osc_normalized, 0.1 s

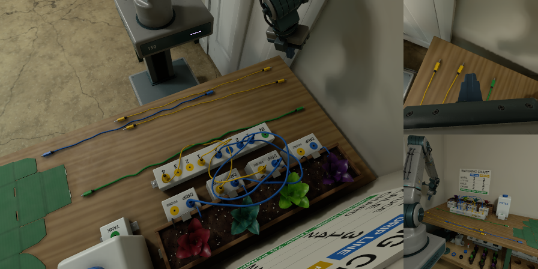R 524 318 164, 10 45 -89, 87 39 30, 0. Camera 891 -186 714, -37 18 -91, 43 90 0

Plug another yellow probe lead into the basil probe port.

[-0.002, -0.007, -0.018, 0.021, 0.017, -0.028, 0.49]
